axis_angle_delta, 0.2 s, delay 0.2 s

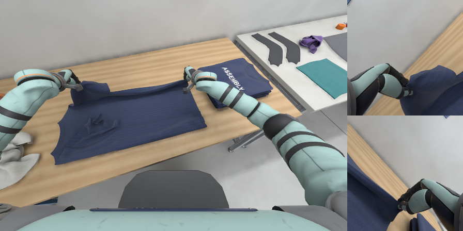R 642 -65 875, 40 13 -91, 86 28 42, 0, tips 12 33 104, 18 42 106, 2 39 106. L 519 412 950, 26 8 -96, -91 -30 -27, 0, tips 12 -30 105, 18 -41 105, 4 -40 106. Base. Head 0 53. Camera 127 1 1359, 51 0 -86, 0 -100 0

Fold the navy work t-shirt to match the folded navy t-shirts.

right position: 0.0 0.0 0.1; thumb: 0.4 3.0 -1.6; index: -0.4 -2.2 -1.2; middle: 0.2 -1.0 -0.6
left position: 0.0 0.0 0.0; gripper: 0.0; thumb: 0.5 -3.5 -1.8; index: -0.2 1.9 -1.0; middle: 0.1 1.2 -0.7
base: 0.0 0.0 0.0
